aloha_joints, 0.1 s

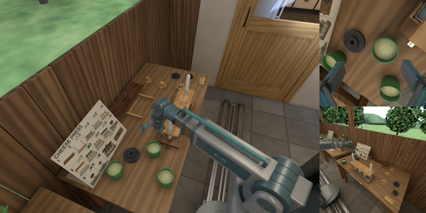R joints 23 89 32 32 10 -77 31, 590 -190 203, 26 7 -96, -79 -55 -26, 96. Torso joints 682. Base. Camera 329 331 1030, 25 -64 -73, -93 -36 -1
[0.407, 1.550, 0.032, 0.032, 0.177, -1.338, 0.545, 1.00, 0.682, 0.000, 0.000, 0.000]

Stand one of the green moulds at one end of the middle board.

[0.351, 1.448, 0.040, 0.040, 0.071, -1.361, 0.550, 1.00, 0.682, 0.000, 0.000, 0.000]
